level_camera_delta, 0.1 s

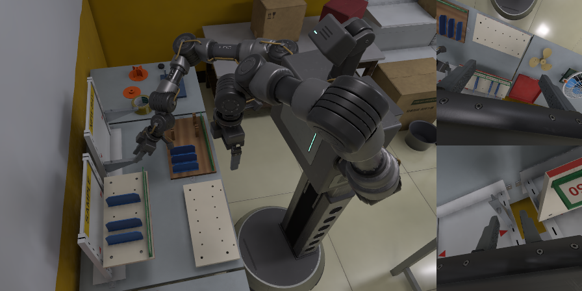R -307 1107 803, -59 78 -21, 15 -15 -98, 36. L 44 735 562, 0 100 0, 33 0 -94, 110. Base. Camera 1287, 2 79 62, 100 -3 0

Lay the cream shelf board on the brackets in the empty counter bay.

R561499500480506502500 L500500500 B500500500
